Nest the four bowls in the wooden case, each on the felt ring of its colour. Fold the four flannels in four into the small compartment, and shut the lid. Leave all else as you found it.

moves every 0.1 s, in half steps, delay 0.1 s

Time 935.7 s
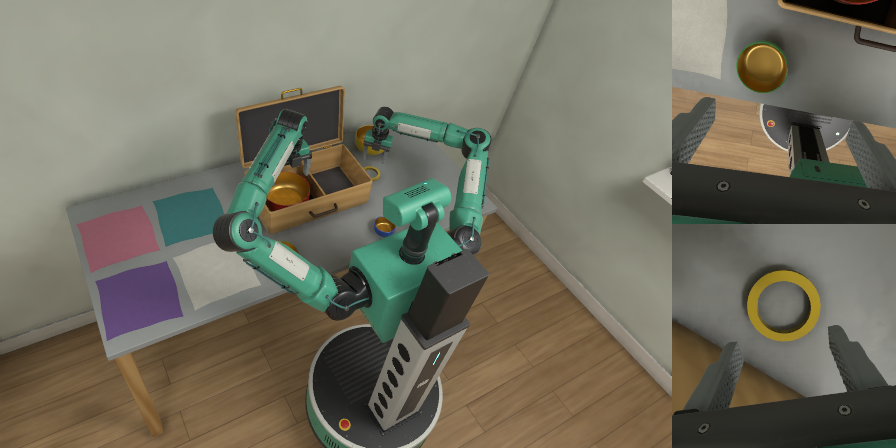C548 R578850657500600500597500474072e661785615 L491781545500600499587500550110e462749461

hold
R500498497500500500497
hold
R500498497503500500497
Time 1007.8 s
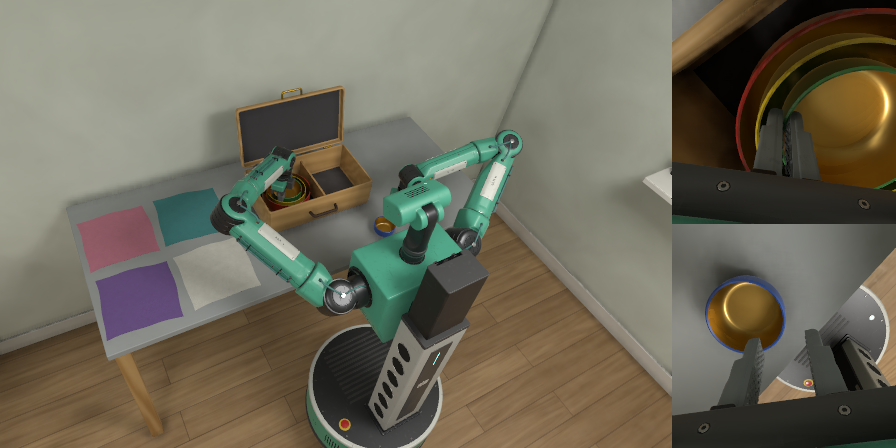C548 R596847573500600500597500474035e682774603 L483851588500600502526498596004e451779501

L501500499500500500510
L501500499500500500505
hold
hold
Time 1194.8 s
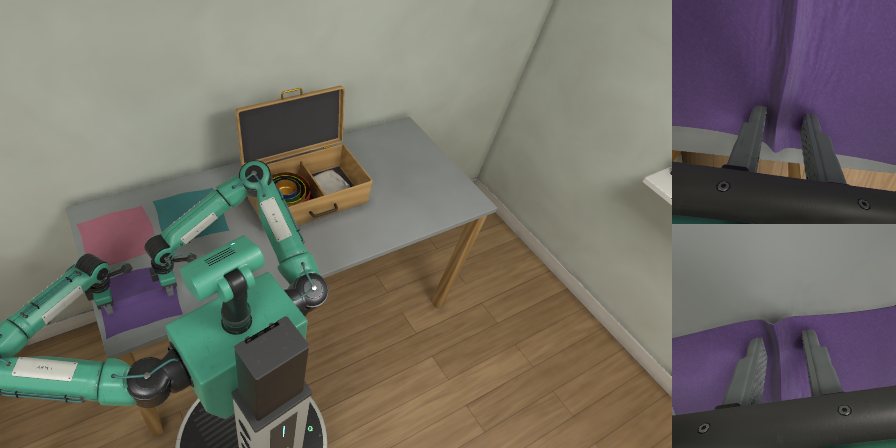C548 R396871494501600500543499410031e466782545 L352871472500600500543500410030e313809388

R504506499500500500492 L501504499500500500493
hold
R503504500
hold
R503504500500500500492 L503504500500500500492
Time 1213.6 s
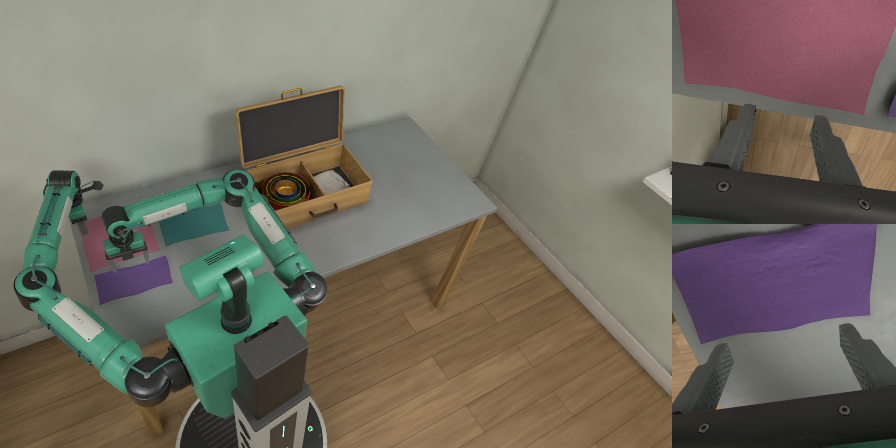C548 R368846498501600500591499542090e451788538 L318845534500600500549500413046e330800442

R489544524500508500497
R486552526501508501500
R485556528501508501500
R486554523500508500500
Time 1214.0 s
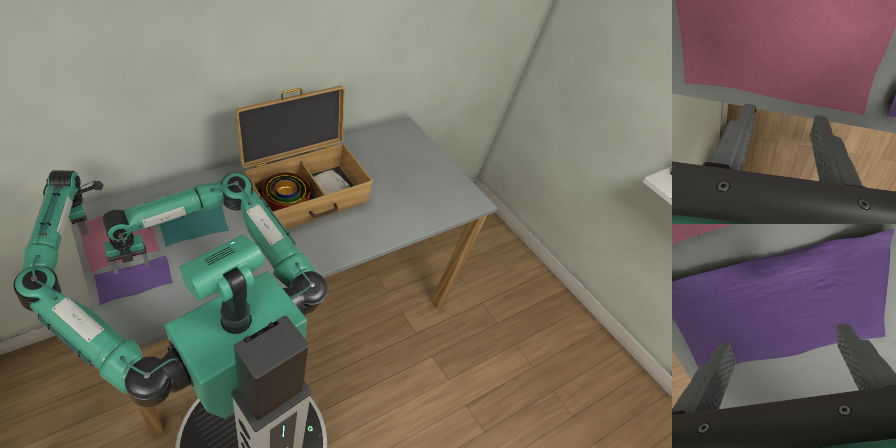C548 R365857503501600500593499537086e450795539 L318845534500600500549500413046e330800442

R491550519
R494542514500502500500
R497532511
R500522506
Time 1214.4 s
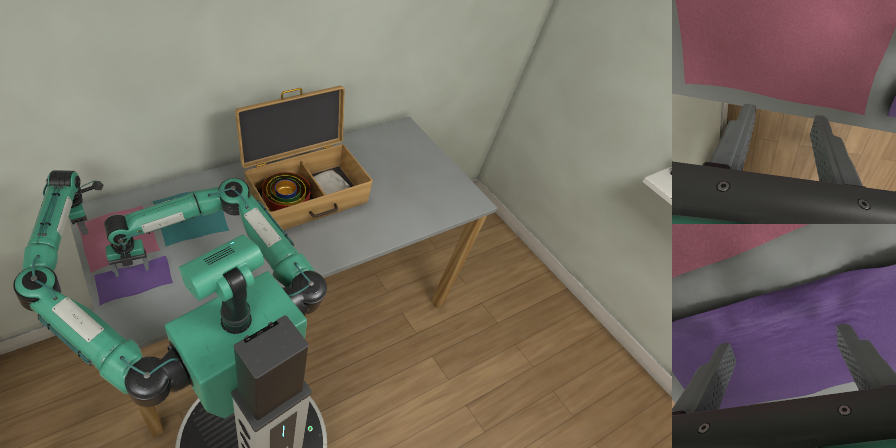C548 R362867508502600500594498534086e448801540 L318845534500600500549500413046e330800442

R500512503
hold
hold
hold
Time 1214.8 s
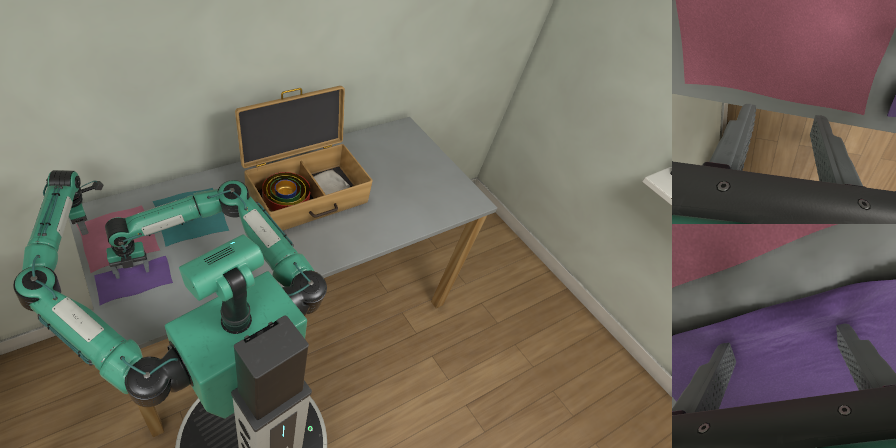C548 R362870508502600500594498534086e448802540 L318845534500600500549500413046e330800442

R503500500
R503502500
R503504500
R503504500
R504504499
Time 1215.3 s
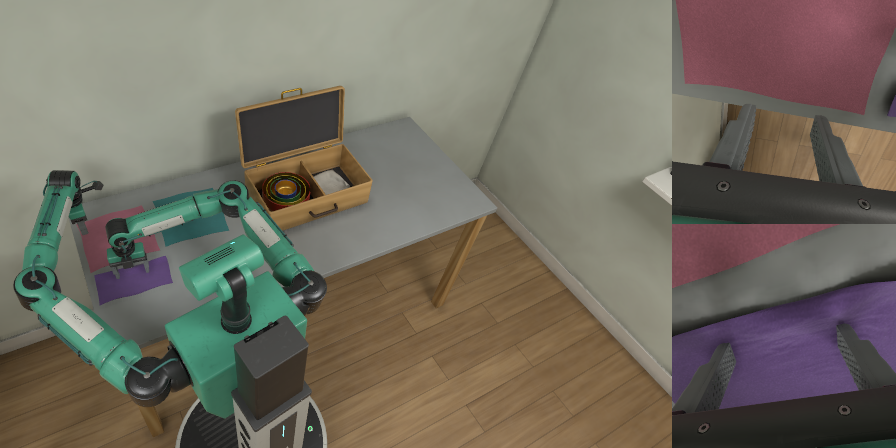C548 R362871508502600500594498534086e448802540 L318845534500600500549500413046e330800442

R504506499500500500497
hold
hold
hold
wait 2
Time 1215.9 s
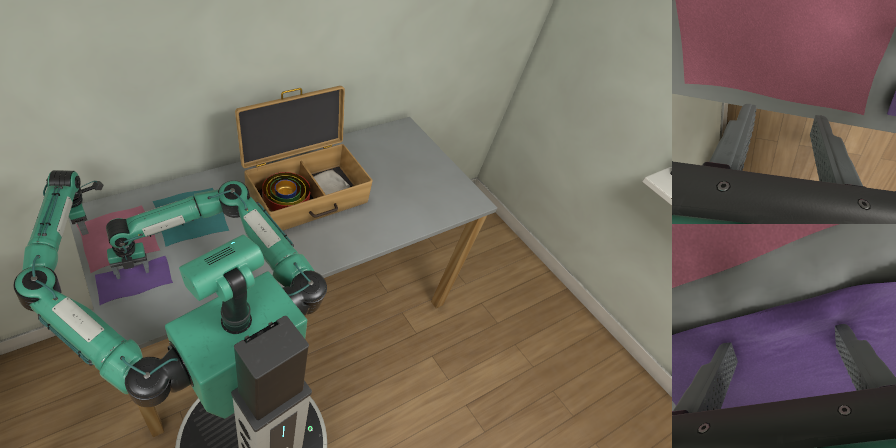C548 R362871508501600500594499534083e448802540 L318845534500600500549500413046e330800443

hold
R501504499500500500500
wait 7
R503506500500500500495
hold
R503504497
hold
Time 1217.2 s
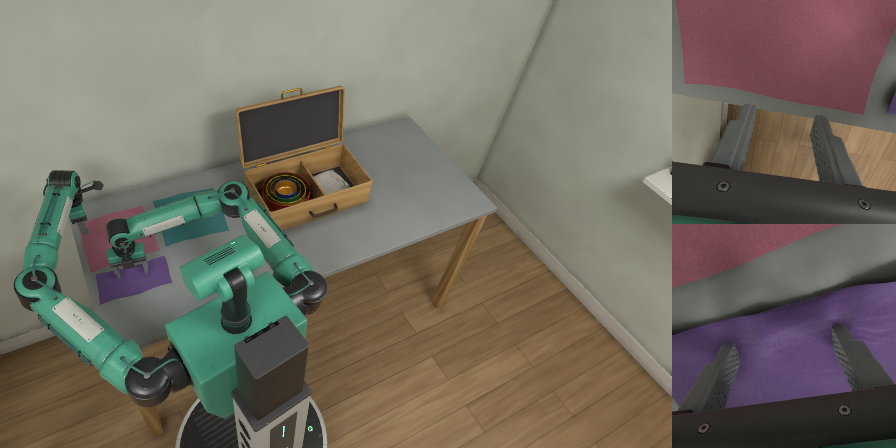C548 R362871508501600500594499534078e448802540 L318845534500600500549500413046e330800442

R503504500500500500493
hold
hold
hold
R503506497500500500494
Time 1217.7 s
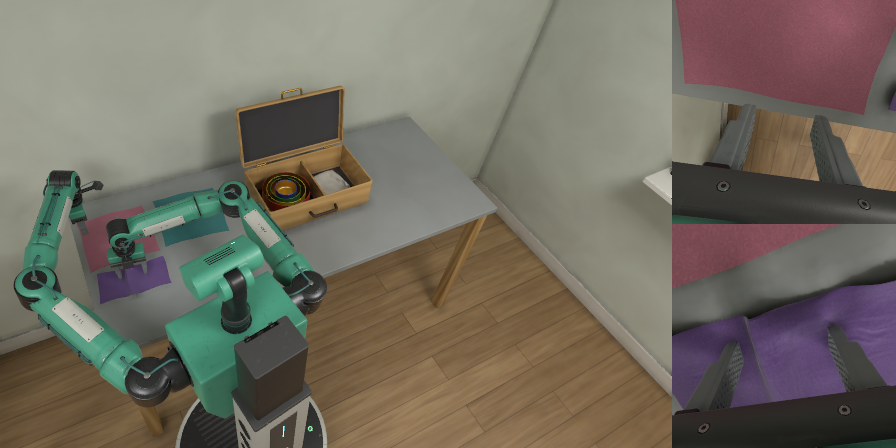C548 R362871508501600500594499534071e448802540 L318845534500600500549500413046e330800442

hold
R504504499
hold
R501504499500500500494
hold
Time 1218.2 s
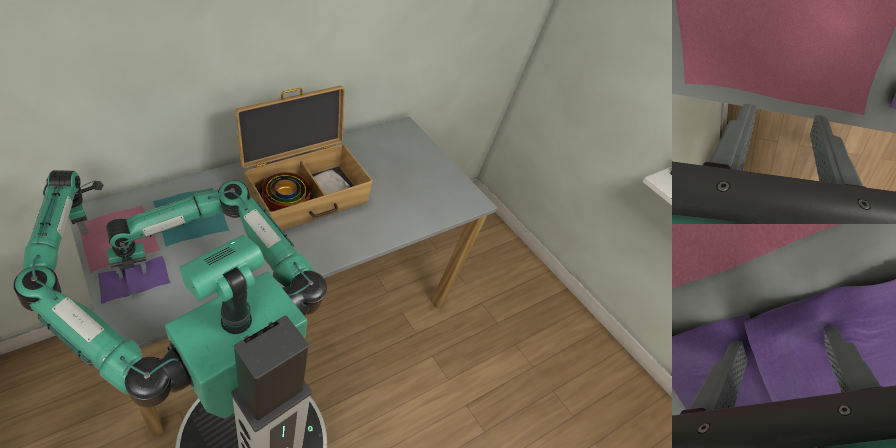C548 R362871508501600500594499534060e448802540 L318845534500600500549500413046e330800443

hold
hold
R504506499499500501494
hold
hold
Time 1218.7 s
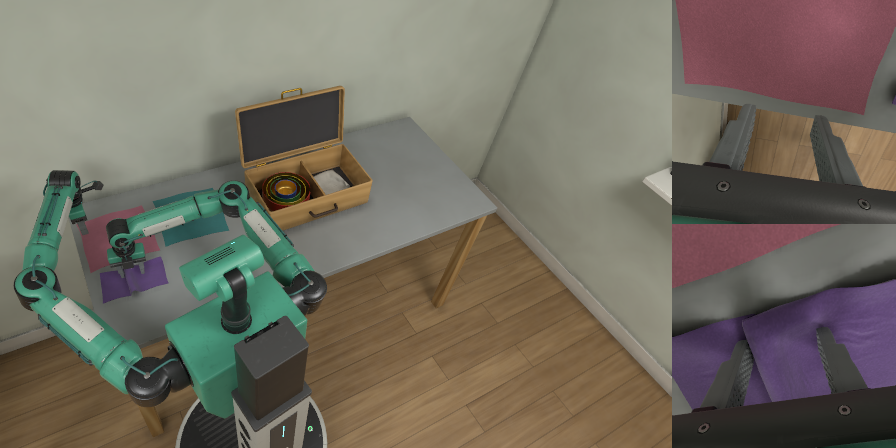C548 R362871508500600500594499534053e448802540 L318845534500600500549500413046e330800442

R501504499
R501504499500500500494
hold
hold
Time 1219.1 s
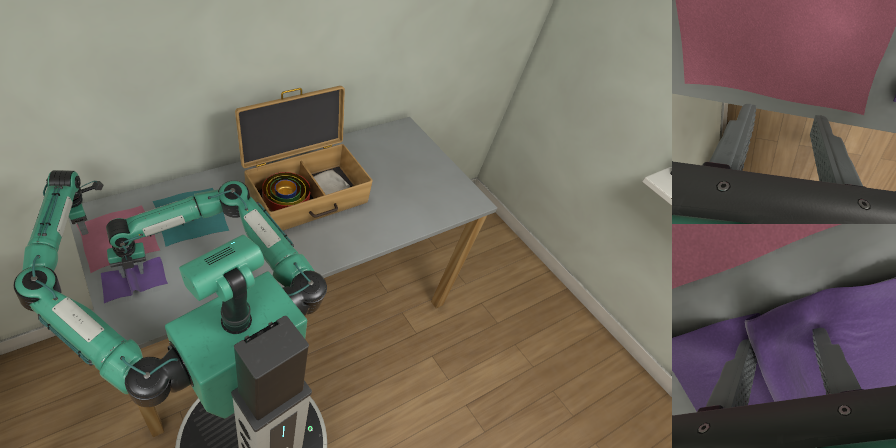C548 R362871508501600500594499534048e448802540 L318845534500600500549500413046e330800443

hold
R504506499500500500493
hold
R503504497
hold
R501504499500500500494
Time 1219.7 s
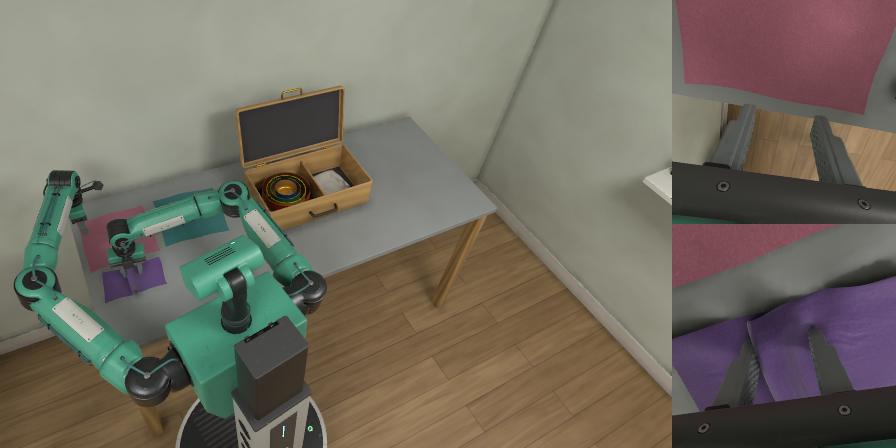C548 R362871508501600501594499534041e448802540 L318845534500600500549500413046e330800443

hold
hold
R504506499
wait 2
R503496500
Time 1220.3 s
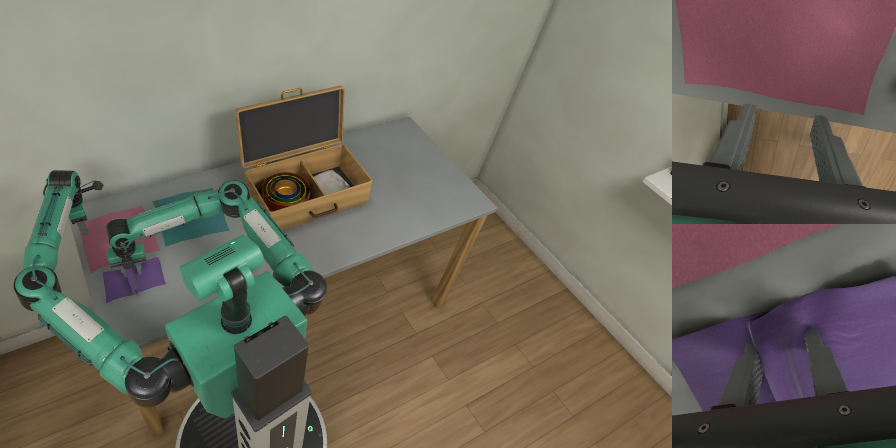C548 R362871508501600501594499534035e448802540 L318845534500600500549500413046e330800442

R504492499500500500509
R504490496
R506486492500500500512
R509488486500496500500
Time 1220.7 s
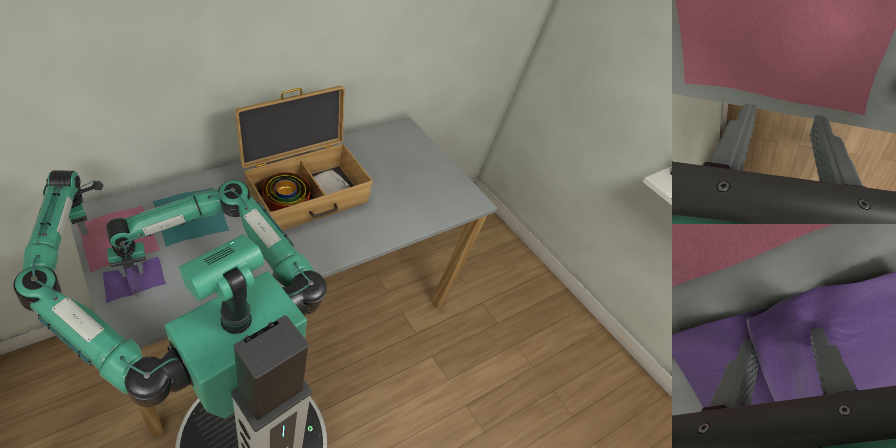C548 R362869508501600501594499534050e448801540 L318845534500600500549500413046e330800442

R514492482500492500500
R514498482499492501500
R514502482
R512508484500500500500
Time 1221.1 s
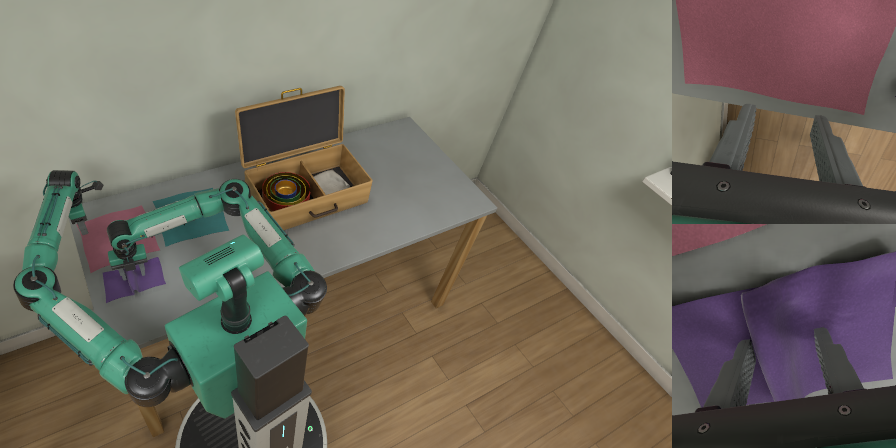C548 R365869504501600500592499538050e449801541 L318845534500600500549500413046e330800442

R510510488
hold
R503500497
hold
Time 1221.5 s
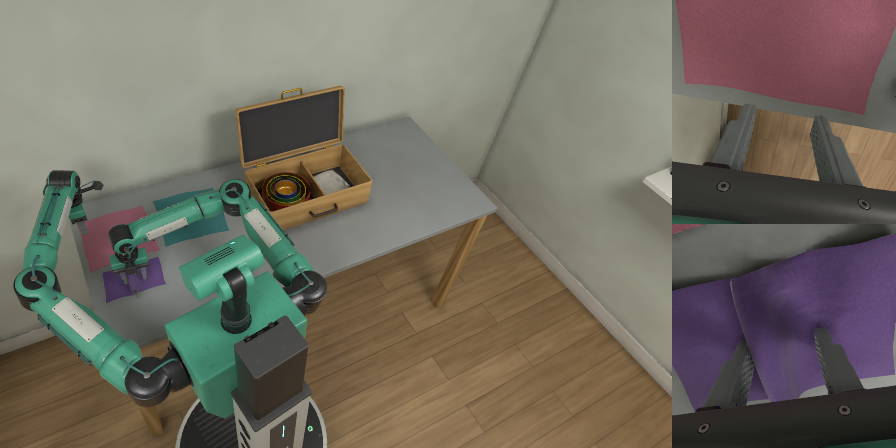C548 R366871502501600500593499538050e449801541 L318845534500600500549500413046e330800442

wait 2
R503500500
R503504500
R503504500
R503504500
hold
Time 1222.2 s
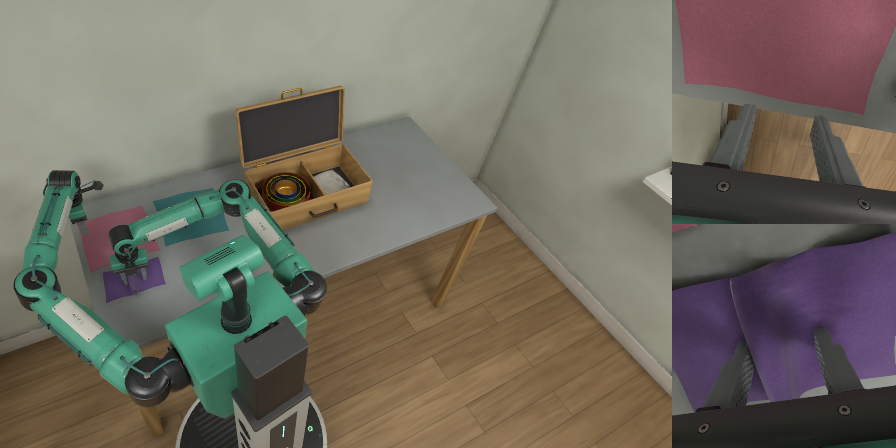C548 R366871502501600500593499538050e449801541 L318845534500600500549500413046e330800442

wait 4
R503504500500500500492
hold
hold
hold
